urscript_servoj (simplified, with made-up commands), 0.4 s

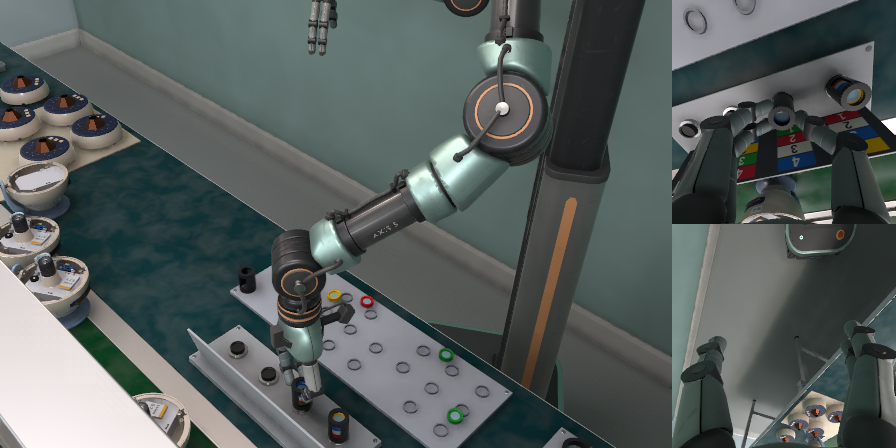R joints 6 0 109 0 -115 -90, 432 -237 266, 0 0 -100, 0 100 0, 126, tips 0 -75 146, 12 74 147, -12 74 147. L joints -17 43 67 50 -57 -70, 268 560 57, 0 0 -100, -62 79 0, 21, tips 0 19 145, 12 -19 147, -12 -19 146. Torso joints 931. Base. Camera 61 1229 893, 18 -77 -61, -97 -23 1
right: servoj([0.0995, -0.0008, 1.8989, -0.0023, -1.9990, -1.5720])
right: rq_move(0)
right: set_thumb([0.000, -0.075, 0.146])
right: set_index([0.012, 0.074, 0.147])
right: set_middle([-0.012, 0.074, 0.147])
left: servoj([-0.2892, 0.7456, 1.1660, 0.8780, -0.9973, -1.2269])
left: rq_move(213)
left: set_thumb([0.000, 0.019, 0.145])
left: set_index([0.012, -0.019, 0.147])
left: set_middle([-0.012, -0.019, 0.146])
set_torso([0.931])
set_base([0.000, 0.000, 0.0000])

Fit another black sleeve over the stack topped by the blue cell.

right: servoj([0.1005, -0.0015, 1.8978, -0.0033, -1.9990, -1.5724])
left: servoj([-0.2720, 0.7399, 1.1504, 0.8748, -1.0033, -2.1791])
left: rq_move(243)
left: set_thumb([0.000, 0.008, 0.140])
left: set_index([0.012, -0.008, 0.143])
left: set_middle([-0.012, -0.011, 0.143])
set_base([0.000, 0.000, 0.0001])
